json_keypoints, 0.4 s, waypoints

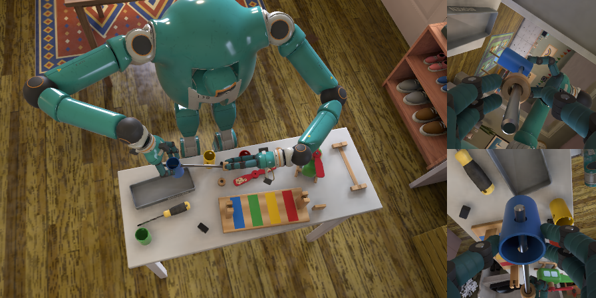R 394 -201 216, 11 41 -91, -96 27 0, 36, tips 0 -27 145, 12 26 146, -12 26 146. L 439 -18 219, -12 -98 -17, 46 -21 86, 40, tips 0 29 145, 12 -28 146, -12 -28 146. Base. Camera 853 -198 1238, -42 15 -90, 23 97 6
{"right": {"points": [380.5, -250.1, 324.7, 420.8, -208.9, 215.7, 367.0, -193.7, 215.9], "thumb": [0.0, -27.2, 145.3], "index": [11.5, 25.8, 145.6], "middle": [-11.5, 25.8, 145.8]}, "left": {"points": [453.9, 99.0, 239.7, 453.1, -24.5, 244.9, 425.7, -12.1, 193.3], "thumb": [0.0, 28.8, 145.1], "index": [11.5, -28.1, 146.4], "middle": [-11.5, -27.8, 146.2]}, "base": [0.0, 0.0, 0.000]}

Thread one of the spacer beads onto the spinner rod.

{"right": {"points": [380.4, -250.2, 324.9, 413.7, -206.8, 216.1, 374.0, -195.6, 216.3], "thumb": [0.0, 6.7, 130.4], "index": [11.5, -1.3, 135.6], "middle": [-11.5, -1.3, 134.8]}, "left": {"points": [460.9, 127.9, 243.0, 460.0, 4.4, 248.2, 432.7, 16.8, 196.7], "thumb": [0.0, 28.6, 145.1], "index": [11.5, -28.9, 146.3], "middle": [-11.5, -27.7, 146.1]}, "base": [0.0, -0.1, 0.000]}
